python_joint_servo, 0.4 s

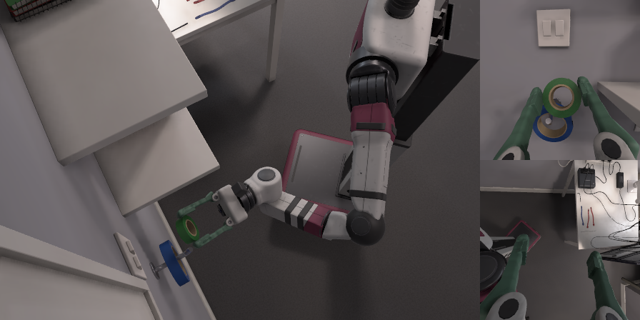R joints 51 121 105 -46 104 4, 253 -294 1381, 39 15 -91, 47 -88 6, 100. L joints -28 74 111 -44 -69 -48, 375 593 1191, 64 74 19, 70 -67 26, 60. Torso joints 828. Camera 210 741 2081, 11 -35 -93, -96 -27 -1
right.servo_j([0.899, 2.111, 1.837, -0.801, 1.807, 0.068])
right.gripper.move(0.100)
left.servo_j([-0.493, 1.290, 1.946, -0.763, -1.198, -0.841])
left.gripper.move(0.060)
torso.move(0.828)

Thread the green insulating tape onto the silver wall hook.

right.servo_j([0.898, 2.111, 1.838, -0.802, 1.806, 0.067])
left.servo_j([-0.520, 1.193, 2.009, -0.704, -1.294, -0.911])
left.gripper.move(0.047)
